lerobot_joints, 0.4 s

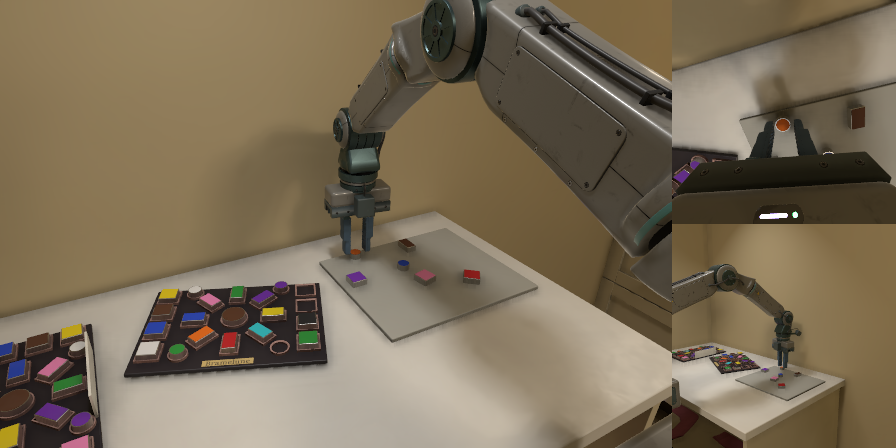R joints 5 62 -2 64 3 54 1, 712 -66 34, -1 1 -100, -16 -99 -1, 28. Torso joints 538. Base. Camera 31 319 469, 80 -40 -45, -45 -89 -1
{"j1.pos": 4.9, "j2.pos": 61.9, "j3.pos": -2.2, "j4.pos": 64.3, "j5.pos": 3.2, "j6.pos": 54.4, "j7.pos": 1.3, "grip.pos": 26, "t1.pos": 537.8, "forward.pos": 0.0, "left.pos": 0.0, "turn_left.pos": 0.0}

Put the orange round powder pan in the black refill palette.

{"j1.pos": 4.8, "j2.pos": 63.0, "j3.pos": -2.1, "j4.pos": 63.9, "j5.pos": 3.2, "j6.pos": 53.7, "j7.pos": 1.4, "grip.pos": 26, "t1.pos": 537.8, "forward.pos": 0.0, "left.pos": 0.0, "turn_left.pos": 0.0}
